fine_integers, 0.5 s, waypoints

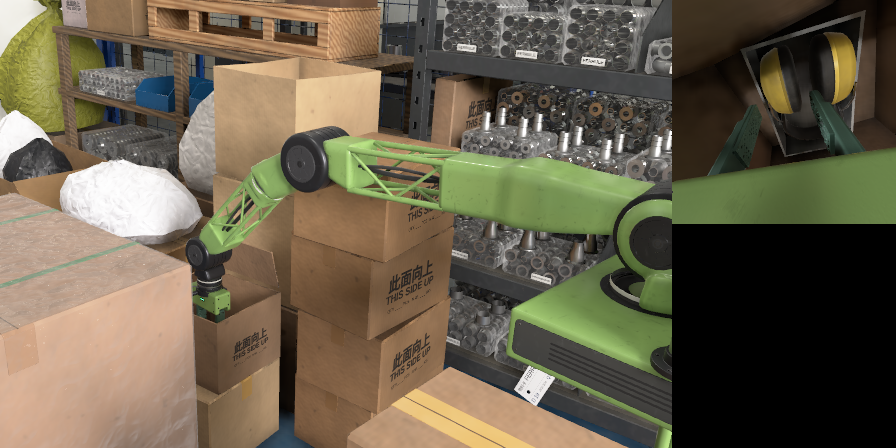R 1090 144 338, 0 0 -100, 100 4 0, 64. Base. Camera -302 1066 1258, 67 -66 -34, -69 -72 4
109039,14406,33752,-21713,-22705,-50,6368,0,0,0

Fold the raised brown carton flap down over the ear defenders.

110437,11150,52340,-21584,-24160,1302,6368,-4,0,0
